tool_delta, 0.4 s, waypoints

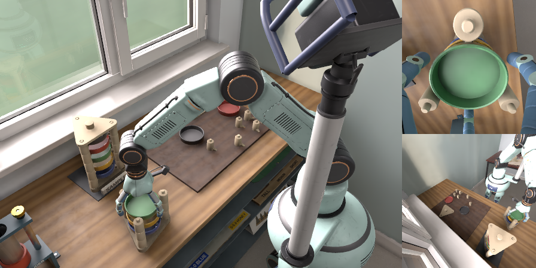R -174 902 678, 0 100 1, -2 1 -100, 123, tips 0 -70 146, 60 35 147, -60 34 147. Base. Camera 1041, 1 66 75, 100 -2 0

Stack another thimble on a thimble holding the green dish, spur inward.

R502497474500500500499t500500500i500500500m499501500 B500500500
